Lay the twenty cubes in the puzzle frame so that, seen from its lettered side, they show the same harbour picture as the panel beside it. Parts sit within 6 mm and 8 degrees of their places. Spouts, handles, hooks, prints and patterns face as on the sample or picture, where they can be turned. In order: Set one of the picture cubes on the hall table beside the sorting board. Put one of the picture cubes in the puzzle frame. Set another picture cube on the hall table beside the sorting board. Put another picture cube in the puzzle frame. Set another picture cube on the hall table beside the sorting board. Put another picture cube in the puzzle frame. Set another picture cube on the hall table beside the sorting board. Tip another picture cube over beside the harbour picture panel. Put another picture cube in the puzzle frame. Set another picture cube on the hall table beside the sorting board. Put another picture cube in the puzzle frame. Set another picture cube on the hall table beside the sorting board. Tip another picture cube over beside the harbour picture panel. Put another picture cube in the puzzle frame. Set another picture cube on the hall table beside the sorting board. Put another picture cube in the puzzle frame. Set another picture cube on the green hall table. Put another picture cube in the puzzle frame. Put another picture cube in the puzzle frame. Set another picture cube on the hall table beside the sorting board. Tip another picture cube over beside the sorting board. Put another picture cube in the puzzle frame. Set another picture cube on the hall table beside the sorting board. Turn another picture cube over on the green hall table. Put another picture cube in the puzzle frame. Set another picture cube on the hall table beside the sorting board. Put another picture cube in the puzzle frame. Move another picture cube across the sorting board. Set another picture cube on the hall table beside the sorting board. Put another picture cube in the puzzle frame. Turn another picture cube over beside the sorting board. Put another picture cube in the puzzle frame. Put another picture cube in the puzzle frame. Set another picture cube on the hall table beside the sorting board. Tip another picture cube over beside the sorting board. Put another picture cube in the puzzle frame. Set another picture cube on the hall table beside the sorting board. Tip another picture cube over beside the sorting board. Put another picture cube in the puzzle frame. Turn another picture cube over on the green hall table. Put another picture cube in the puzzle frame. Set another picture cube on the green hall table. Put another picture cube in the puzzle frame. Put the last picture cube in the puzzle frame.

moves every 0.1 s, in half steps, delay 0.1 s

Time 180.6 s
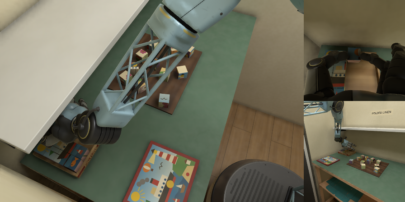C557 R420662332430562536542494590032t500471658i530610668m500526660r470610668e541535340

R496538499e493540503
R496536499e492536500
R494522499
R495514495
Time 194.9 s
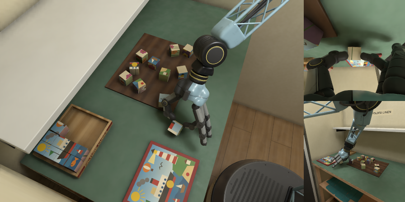C557 R525675339474585454583495445032t500471658i530612667m500527660r470611668e628548409

R512518517
R508512510500500500500
R503506505
hold
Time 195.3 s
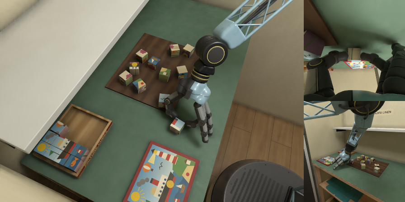C557 R527678342474585453583496445032t500471658i530610668m500527660r470610668e632551410

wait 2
Rt500501500m500498500
Rt500501500m500499500
Rt500499500m500501500
R500498500
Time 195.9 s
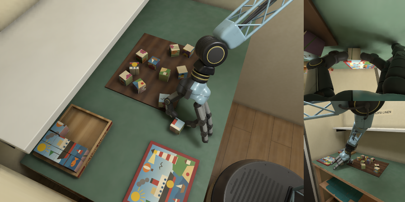C557 R527678342474585454583495445032t500471658i530610668m500527660r470610668e632551410

R500484500t500498500m500502500
R500470500502500499500t500497500i500503498m500503500r500503498
R499456496515500489500t500496500i500509494m500504500r500508494e471438483
R496454491529498480500i500511492m500503500r500511492e432410468
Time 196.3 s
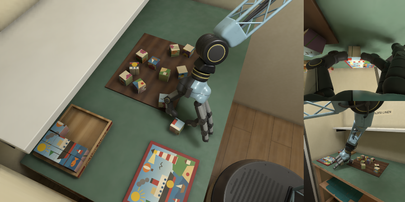C557 R527675343474585454583496445035t500470658i530611667m500528660r470611668e632549410

R491468486544496471500i500510492r500510492e392406452
R491486486551496467500i500506495r500507494e371428445
R491498488556498464500i500504497r500503497e361464443
R490498489558498464500r500505496e358492440
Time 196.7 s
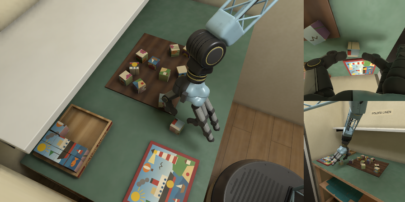C557 R527669341491597477584495446040t500467658i530622659m500531660r470621660e615533402

R489500487560498465500i500501499e359522443
R491502488555498466500r500504496e366542442
R493504488550500469500r500501499e373538436
R494502490546500470500e375520420
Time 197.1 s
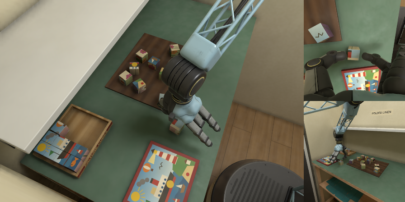C557 R526669340511599511584497445041t500467658i530624658m500531660r470624657e589535392

R494502488546500470500e372514405
R494504488546498470500e379516400
R496504491543498473500e395524406
R497504493536498478500
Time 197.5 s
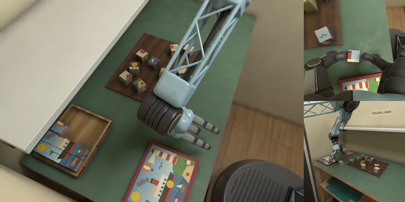C557 R525669339532585543583497445041t500467658i530625657m500531660r470625657e566539375

R497502495526500484500
hold
R500500498
hold
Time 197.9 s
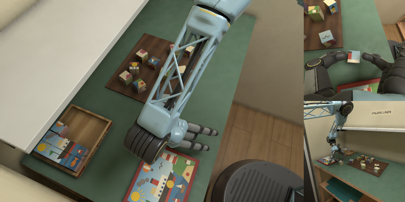C557 R524669338540571558583498445041t500467658i530625657m500531660r470625657e554543363

hold
hold
hold
hold
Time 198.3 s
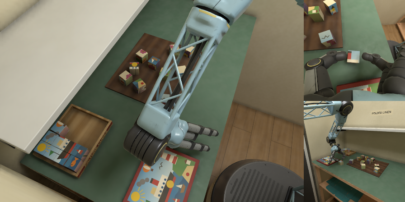C557 R525669338540571558583498445041t500467658i530625657m500531660r470625657e554543363

R500510500500504500500
R500520500500506500500
R500524500
R500522500t500503500m500498500
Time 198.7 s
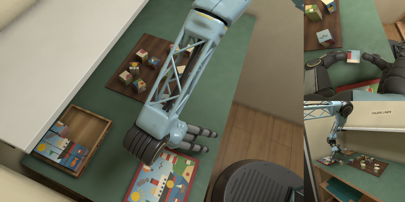C557 R525672338542571557582498443041t500467658i530625657m500531660r470625657e553544363

R500514500t500506500m500495500e498516501
R500508500
Rm500495500
Rt500499500m500499499
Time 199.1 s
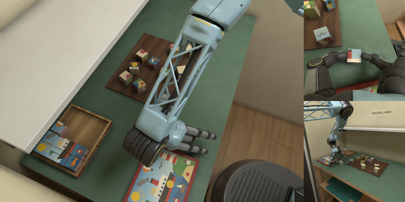C557 R524674338542571557582498442033t500471658i530625657m500528660r470625657e552547363

Rt500499499i500495504m500497498r500496504
Rt500500499i500493506r500494505
R500498500t500502499i500493506m500497499r500493506
R500496500i500493506r500495504
R500494500i500493505r500494504
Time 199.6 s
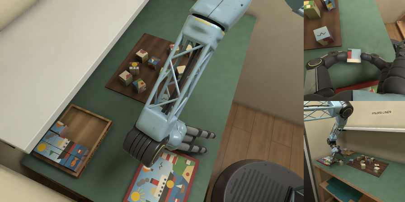C557 R525674338542571557582498443033t500470657i530620661m500527659r470621661e553547363

R500492500
R500478500r500496503
R498462500500498498500i500498501m500498500r500496503
R488438497500488500500e509456496
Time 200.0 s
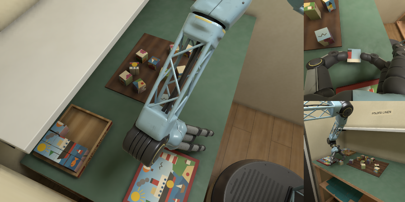C557 R524672338542571557582498443032t500471657i530612667m500526659r470614665e553545363

R472428496500472500500i500499501e511442490
R448444494500448500500m500497499e500446475
R430476490500428498500e487464466
R419498487500418498500t500502499e487474468
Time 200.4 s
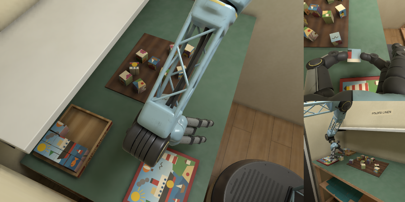C557 R519660338530571563591498459032t500471657i530611667m500526660r470611668e554535361

R416500491502414499500e495474478
R418500491500414498500e505470489
R418500491500414500500e514468501
R414500492500414500500e522466511
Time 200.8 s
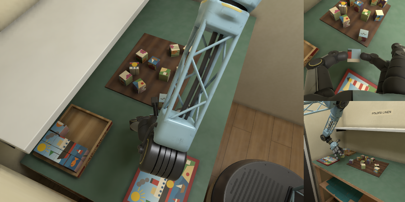C557 R502660336493571570599495515032t500471657i530611668m500526660r470611668e553530356

R411500496500414500500e528470519
R397498494500414500500e533472526
R386500494500416500500e532482530
R376500494500428502500e519496523
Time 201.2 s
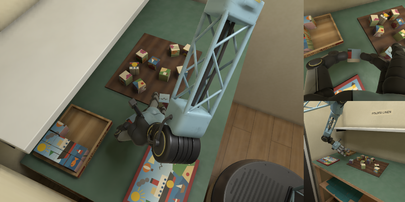C557 R482660334456571555574494567032t500471657i530611668m500526660r470611668e557524358

R370500492500444502500e502510509
R365500489500466502500e480524489
R363500489498484501500e462532469
R367500488498494501500e453536456
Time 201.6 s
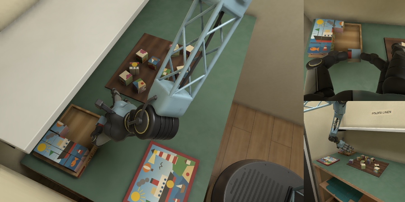C557 R456660331438571535543493590032t500471657i530611668m500526660r470611668e557525359

R377500490e452536452
R403500494e457522447
R432500494e465506447
R464500496e480498462
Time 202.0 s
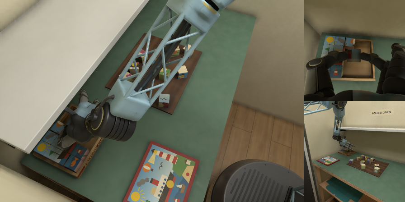C557 R432660329437571532540494591032t500471657i530611668m500526660r470611668e548531349

Re491498484
hold
hold
hold
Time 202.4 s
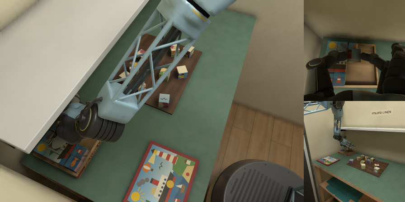C557 R427660329437571532541494591032t500471657i530611668m500526660r470611668e546530344

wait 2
R504504499500502500500
R505508497500504500500e492496482
R505518497e487498474
R500522498e487504476
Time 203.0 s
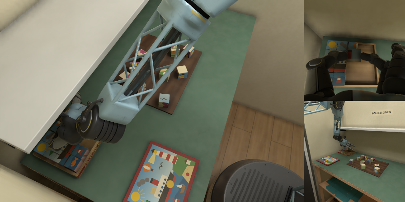C557 R428661328437571533542495591032t500471657i530611668m500526660r470611668e545530343

R500534498
R498540500
R495536497
R492526498
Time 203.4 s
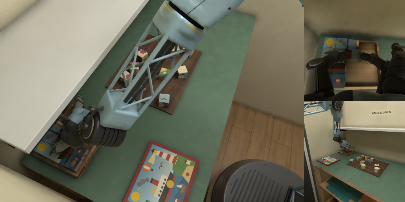C557 R428667328438571533542494591032t500471657i530611668m500526660r470611668e542533340

R492516498
R492508498
hold
R496502501
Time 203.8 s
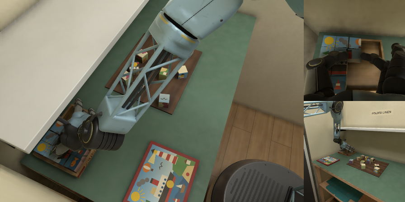C557 R426671328438571533542495591032t500471657i530611668m500527660r470611668e541537339

hold
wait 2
R498502501
Rt500501501m500497499
R498502501t500500501m500499499
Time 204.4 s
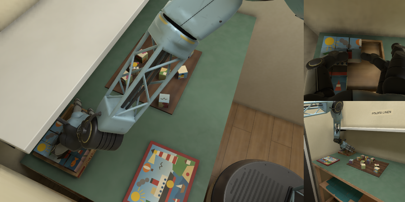C557 R426671328437571533542495591032t500472656i530611668m500527660r470611668e541537339

Rt500499500m500501500
hold
R500500502t500498500m500501500
R500484502t500497500m500502500
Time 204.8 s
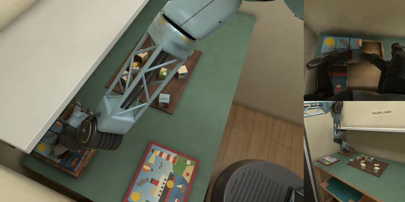C557 R426671328437571533542495591032t500472656i530611668m500528660r470611668e540537339

R505468505500502498500t500496501m500503500e509476504
R529456525500514498500i500504497r500504497e518462512
R558460552499526498500t500498501i500509494r500509494
R581474574497536497500t500499501i500511492r500511492
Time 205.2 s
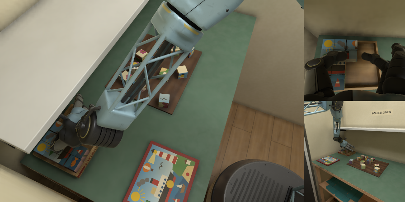C557 R429665331440571537547494588038t500468657i530612667m500530660r470612667e542533340

R592486583497540497500i500509493r500509492e530464530
R598496591497544497500i500506495r500506495e531474536
R600498591497544497500i500503497e531476536
R600496591497544497500i500503497r500505496e532476532
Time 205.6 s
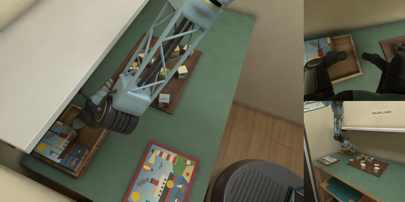C557 R448662348453573550569496572040t500468657i530622659m500531660r470621660e548525346

R600498591497544495500r500503497e532478532
R600500593497546495500i500504496e533482534
R600496593497546497500r500502498e535482537
R600498591497546497500e536484539
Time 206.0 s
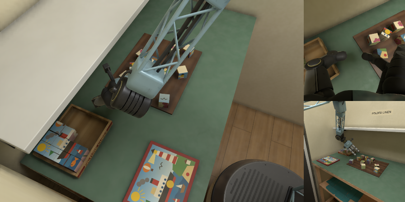C557 R468662366471575559587496548040t500468657i530622660m500531660r470622659e555520352

R600496593495544497500e538484540
R600498593494544499500e540486540
R601498595496546499500e544488541
R600496593496546499500e543494543
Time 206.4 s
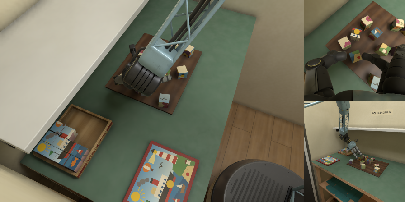C557 R488661384489577563598497520040t500468657i530622660m500531660r470623659e563517361

R598496592496544499500e547494544
R597496594496544499500e549492544
R599498595496544501500e549496544
R599496595496544501500e551498545
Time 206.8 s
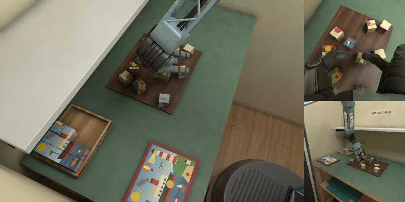C557 R508660403508579561599497490040t500468657i530622660m500531660r470623659e573515369

R602498593496544501500e554500543
R600496593496544501500e556502544
R596498592496542501500e556506544
R591508587496540501500e550514542
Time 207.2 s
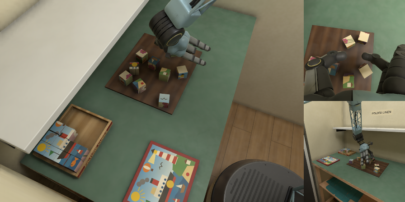C557 R528660422525581553592498460040t500468657i530622660m500531660r470623659e584515378

R583522577498536501500e540524538
R552538549500522500500e518534529
R522544520500510500500
R501530502
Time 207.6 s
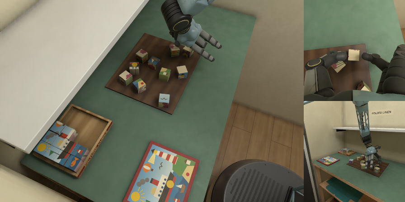C557 R542665434534582546582498443040t500468657i530622660m500531660r470623659e592519386

R499512498
hold
hold
hold
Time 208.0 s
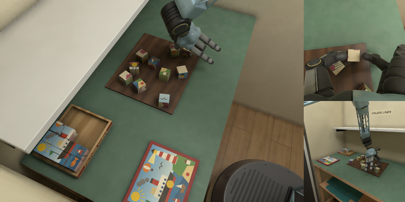C557 R542668434535582545581498442040t500468657i530622660m500531660r470623659e591522387

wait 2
R500508500
R502518500
R502524500
R500522500t500502501i500503497m500498500r500502498
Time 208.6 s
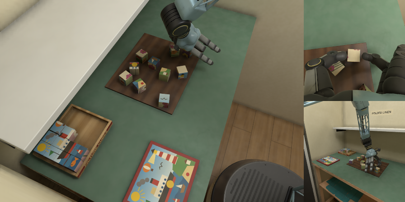C557 R542670434535582546581498442040t500468657i530622660m500531660r470623659e590523387

R500516500t500505501m500495500
Rt500505500
R500504500t500505500m500495500
Rt500501499i500503497m500498499r500502498
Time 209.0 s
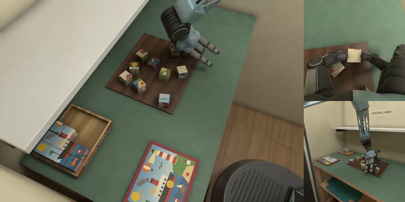C557 R542672435534582546581498442033t500471658i530621660m500527660r470622660e589525388

R500504498i500500499m500498498r500499501
R502502499i500498501r500498502
R502500499t500502499i500498501m500497499r500497502
R500498498m500498500r500497502
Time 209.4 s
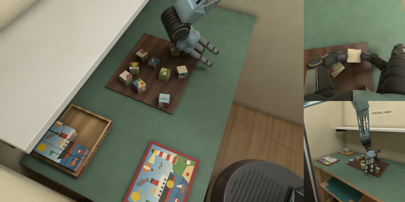C557 R542672435534582546581498442032t500470658i530616664m500526659r470620661e589525388

R500496498i500502498
R500492500r500495504
R500478500i500504497m500497499r500494504
R499462496
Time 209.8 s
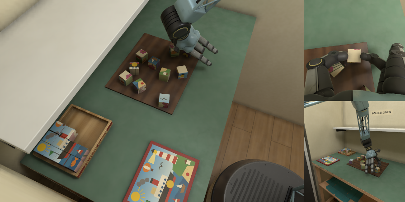C557 R542671435535582546582498442032t500471658i530612668m500526660r470616664e589524387

R492444473e509458486
R482436446500498500500e503450476
R470454409500494500500e483456465
R462480382500492498500e464470459
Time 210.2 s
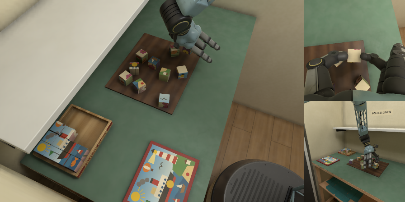C557 R540660428534582546582498443032t500471658i530614666m500526660r470611667e591516384

R455498366500492498500e453482456
R453500366498492500500e449490455
R457500367498492500500e449492455
R457498367498492500500r500499501e449496455
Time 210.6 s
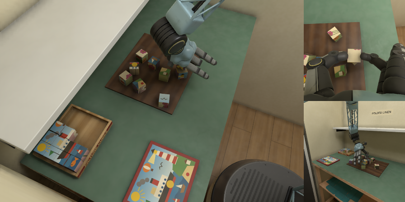C557 R532659402531582548586498448032t500471658i530614666m500526660r470611667e583511376

R455498366500492500500e445500452
R455498368500492500500e444502448
R457498367498492500500e444506448
R457498369499492498500e445508446
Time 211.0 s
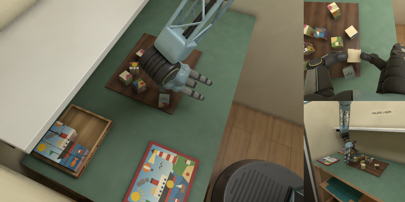C557 R523659375528582550588498453032t500471658i530614666m500526660r470610668e572511366

R457500369498492500500e443512444
R458508373500492500500e443518444
R468536398500494500500e442540456
R477568429
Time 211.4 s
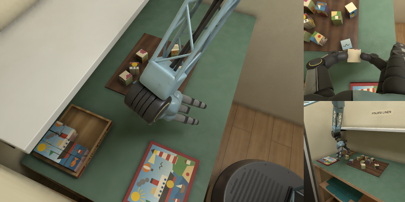C557 R514660349525582552591498458032t500471658i530614666m500526660r470610668e561513354

R489576467498498500500
R496562489
R500536502
R500518502
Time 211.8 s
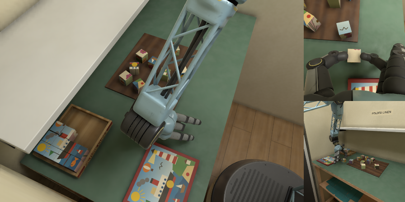C557 R512673343525582552591497459032t500471658i530614666m500526660r470610668e552524350

R500506500
hold
hold
hold
R500500500
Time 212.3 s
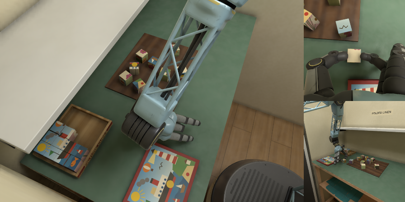C557 R512674343525582551591498460032t500471658i530614666m500526660r470610668e551525350

hold
hold
hold
R500500500
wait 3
Ri500502499m500498500
R502502500t500501500i500501500m500499500
Rt500499500m500501500
hold
R500488502498504501500t500498500i500499501m500502500
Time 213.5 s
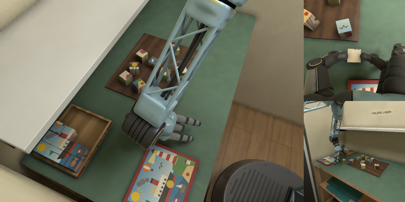C557 R512674343525582551591497460032t500471658i530615665m500526660r470610668e551525350

R500476502493510504500t500498500m500502500
R499474504483526510500t500496500i500502498m500504500r500503498
R501484504472544516500t500499500i500506495m500501500r500508494
R500492508464558524500i500508493r500511492e577492592
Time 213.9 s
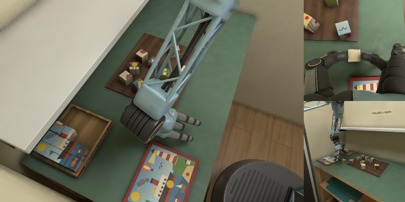C557 R512671342526585545588498453036t500469657i530614666m500528660r470611668e555522353

R503496507462562530500i500508493r500510492e590492599
R505498505465566535500i500506495r500507494
R503498503471568536500
R503498503477572536500r500503498
